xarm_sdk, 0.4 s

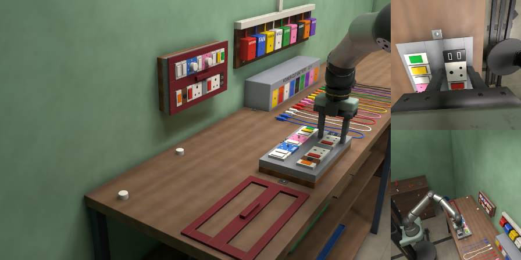R 531 -215 57, 0 -1 -100, -100 0 0, 55. Base. Camera 199 909 546, 55 -74 -39, -81 -59 -1
arm.set_servo_cartesian([530.8, -214.6, 56.6, -179.7, -0.4, -90.3])
arm.set_gripper_position(422)
base.move(0.0, 0.0, 0.0)

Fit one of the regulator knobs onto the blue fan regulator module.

arm.set_servo_cartesian([561.1, -190.3, 84.6, -175.8, -2.2, -80.7])
base.move(0.0, 0.1, 0.0)
